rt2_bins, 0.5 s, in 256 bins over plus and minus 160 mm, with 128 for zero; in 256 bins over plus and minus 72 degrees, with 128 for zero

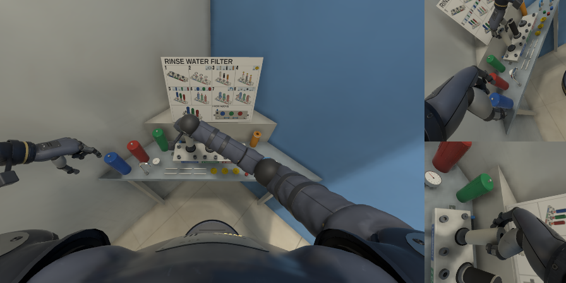R 563 126 174, 25 -22 -94, 64 76 -1, 33, tips 15 22 124, 24 70 125, 7 70 125, -10 42 56, -22 42 51. L 349 445 281, 0 0 -100, -78 62 0, 43, tips 15 -8 125, 15 -86 126, 6 -44 74, -10 -40 66, -21 -39 60. Base. Head 0 55. Camera 123 2 736, 57 0 -82, 0 -100 0

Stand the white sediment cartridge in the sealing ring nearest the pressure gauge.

0 130 131 125 128 128 128 206 128 128 128 128 128 128 128 128 128 128 128 128 128 128 128 128 128 128 128 128 128 143 128 128 128 128 128 128 128 128 128 128 128 128 128 128 128 128 128 128 128 128
